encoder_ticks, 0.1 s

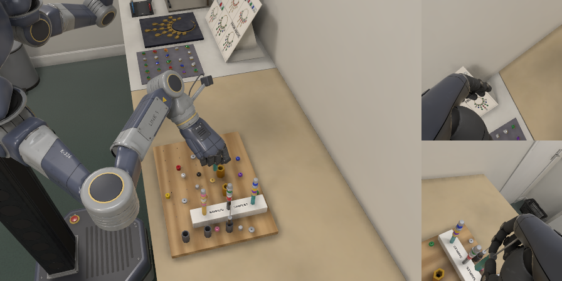R joints 43 86 -87 102 48 -104 115, 528 -246 248, 14 5 -99, 50 -87 3, 1, tips 18 34 106, 20 56 109, 6 45 63, -10 42 56, -22 42 51. L joints 47 76 -28 93 51 -115 13, 505 338 416, 0 0 -100, -100 0 0, 96, tips 15 12 123, 21 -106 124, 4 -106 125, -13 -107 122, -28 -104 102. Torso joints 627. Base. Camera 390 -814 974, 15 65 -74, 97 -23 -1
2541,3031,1059,3204,2597,867,3355,1,18,34,106,20,56,109,6,45,63,-10,42,56,-22,42,51,2585,2917,1733,3108,2633,735,2194,96,15,12,123,21,-106,124,4,-106,125,-13,-107,122,-28,-104,102,627,0,0,2048

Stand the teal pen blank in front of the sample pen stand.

2462,2999,1012,3105,2559,921,3377,0,18,39,103,20,49,104,6,44,64,-10,42,56,-22,42,51,2585,2918,1734,3109,2634,734,2195,96,15,12,123,21,-106,124,4,-106,125,-13,-107,122,-28,-104,102,627,0,0,2048
